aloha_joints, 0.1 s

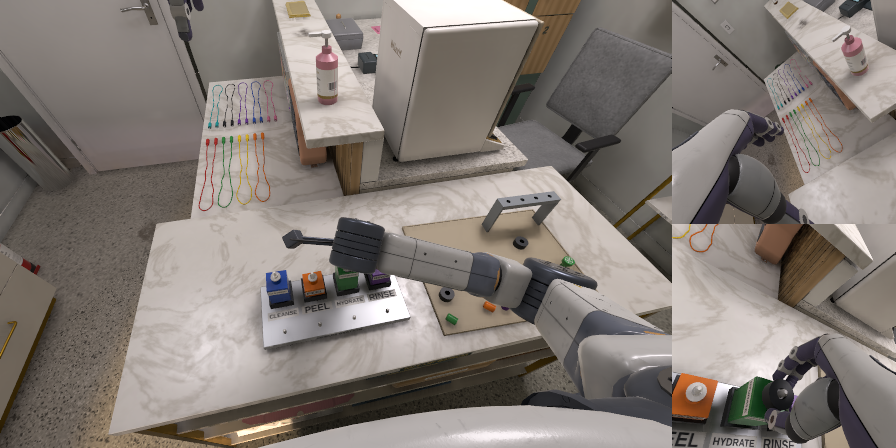R joints 38 32 -63 123 13 -105 81, 465 -112 141, 0 0 -100, 95 -31 0, 28, tips 14 24 125, 24 67 126, 6 67 125, -11 43 56, -22 42 51. L joints 106 20 -65 78 66 -102 51, 620 82 559, 0 0 -100, -100 0 0, 96, tips 15 12 123, 21 -106 124, 4 -106 125, -13 -107 122, -28 -104 102. Torso joints 802. Base. Camera 125 -14 688, 62 -13 -77, -20 -98 0
[1.847, 0.357, -1.128, 1.363, 1.160, -1.782, 0.884, 1.00, 0.015, 0.012, 0.123, 0.021, -0.106, 0.124, 0.004, -0.106, 0.125, -0.013, -0.107, 0.122, -0.028, -0.104, 0.102, 0.670, 0.557, -1.093, 2.147, 0.220, -1.829, 1.422, 0.29, 0.014, 0.024, 0.125, 0.024, 0.067, 0.126, 0.006, 0.067, 0.125, -0.011, 0.043, 0.056, -0.022, 0.042, 0.051, 0.802, 0.000, 0.000, 0.000]

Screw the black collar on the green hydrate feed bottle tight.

[1.848, 0.355, -1.128, 1.361, 1.160, -1.782, 0.884, 1.00, 0.015, 0.012, 0.123, 0.021, -0.106, 0.124, 0.004, -0.106, 0.125, -0.013, -0.107, 0.122, -0.028, -0.104, 0.102, 0.711, 0.697, -1.124, 2.182, 0.357, -1.532, 1.156, 0.37, 0.014, 0.020, 0.125, 0.024, 0.072, 0.126, 0.006, 0.072, 0.125, -0.011, 0.043, 0.056, -0.021, 0.041, 0.051, 0.801, 0.000, 0.000, 0.000]
